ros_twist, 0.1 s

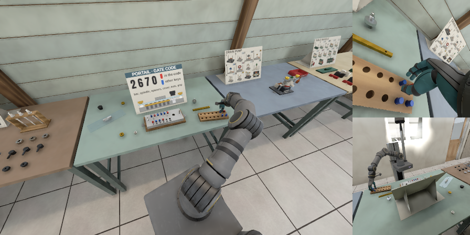R 423 -498 55, 0 0 -100, 75 -67 0, 24, tips 13 21 105, 20 58 106, 5 57 105. Base. Camera 8 118 688, 59 -33 -74, -49 -87 0

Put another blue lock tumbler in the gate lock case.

twist: {linear: {x: 0.001, y: 0.004, z: -0.085}, angular: {x: 0.00, y: 0.00, z: 0.00}}
gripper: {position: 0.018}
thumb: {thumb_x: -0.001, thumb_y: 0.073, thumb_z: -0.010}
index: {index_x: 0.000, index_y: -0.078, index_z: -0.010}
middle: {middle_x: 0.000, middle_y: -0.041, middle_z: 0.000}
cmd_vel: {linear: {x: 0.000, y: 0.000}, angular: {z: 0.00}}
